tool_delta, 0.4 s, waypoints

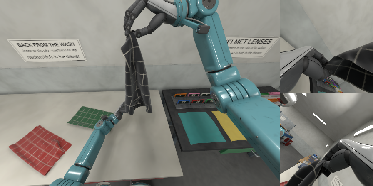R -25 63 322, -73 66 -17, -65 -75 -15, 0, tips 14 45 122, 17 57 125, 3 53 124. L -22 448 382, 97 -23 3, 3 0 -100, 2, tips 16 -40 123, 21 -55 124, 4 -58 125. Base. Head 0 42. Camera 1501, 0 67 74, 100 0 0

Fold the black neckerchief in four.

R500500500t505521489i503481491m501494497 L500500500500500500503t499504502i500497502m500500501 E500501
